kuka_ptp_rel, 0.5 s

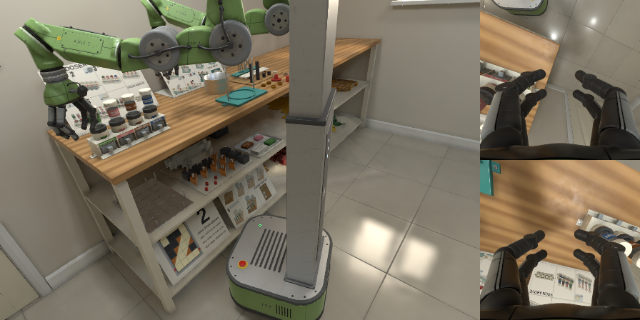R joints -11 -14 90 36 122 146 43, 504 -115 1051, 1 1 -100, 1 100 1, 45, tips 19 -31 147, 18 30 146, -18 31 147, -18 -31 147. L joints 21 -8 86 29 50 -134 -61, 503 361 1018, 0 0 -100, 0 100 0, 45, tips 19 30 146, 18 -30 147, -18 -30 146, -18 31 146. Torso joints 804. Base. Camera -243 852 1333, 36 -77 -53, -92 -37 -9

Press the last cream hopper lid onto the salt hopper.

R: PTP_REL {A1 0.34, A2 -0.17, A3 -0.90, A4 1.39, A5 -0.76, A6 0.84, A7 -1.24}
R: GRIP(44.5)
L: PTP_REL {A1 0.00, A2 -0.34, A3 1.06, A4 -1.44, A5 -0.89, A6 1.30, A7 -0.88}
L: GRIP(44.8)
SET_torso({t1 1.7})
